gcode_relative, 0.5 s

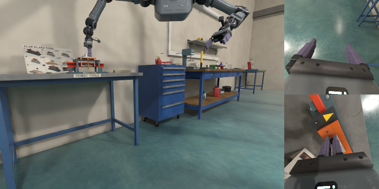R 60 -762 1023, -1 0 -100, 89 45 -1, 12. L 478 187 1028, 53 -59 -62, -80 -59 -12, 94. Base. Camera 1380 -194 869, -99 -6 -16, -6 100 -1

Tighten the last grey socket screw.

T1 G91 G1 X1.9 Y0.5 Z0.0 A0.0 B-0.2 C-11.2 S24.0
